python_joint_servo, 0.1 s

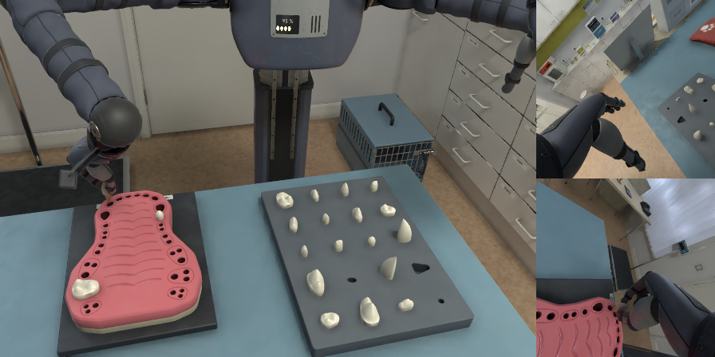R joints 106 54 -125 97 98 -108 157, 421 -388 101, -22 14 -96, -55 -83 0, 3, tips 15 33 124, 16 59 125, 7 44 67, -10 41 60, -21 40 54. L joints 84 55 -52 108 68 -98 43, 546 274 324, 0 0 -100, -100 0 0, 96, tips 15 12 123, 21 -106 124, 4 -106 125, -13 -107 122, -28 -104 102. Torso joints 738. Base. Camera 1133 -159 682, -77 8 -63, 8 100 2
right.servo_j([1.858, 0.949, -2.174, 1.692, 1.714, -1.885, 2.737])
right.gripper.move(0.003)
right.move_thumb(0.015, 0.033, 0.124)
right.move_index(0.016, 0.059, 0.125)
right.move_middle(0.007, 0.044, 0.067)
right.move_ring(-0.010, 0.041, 0.060)
right.move_little(-0.021, 0.040, 0.054)
left.servo_j([1.466, 0.960, -0.901, 1.882, 1.191, -1.706, 0.755])
left.gripper.move(0.096)
left.move_thumb(0.015, 0.012, 0.123)
left.move_index(0.021, -0.106, 0.124)
left.move_middle(0.004, -0.106, 0.125)
left.move_ring(-0.013, -0.107, 0.122)
left.move_little(-0.028, -0.104, 0.102)
torso.move(0.738)
base.move(0.000, 0.000, 0.000)

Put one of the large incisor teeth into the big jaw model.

right.servo_j([1.834, 0.923, -2.175, 1.648, 1.728, -1.894, 2.708])
right.gripper.move(0.000)
right.move_thumb(0.016, 0.038, 0.123)
right.move_index(0.017, 0.055, 0.124)
right.move_middle(0.007, 0.044, 0.068)
right.move_ring(-0.010, 0.042, 0.060)
left.servo_j([1.465, 0.959, -0.902, 1.880, 1.190, -1.705, 0.754])
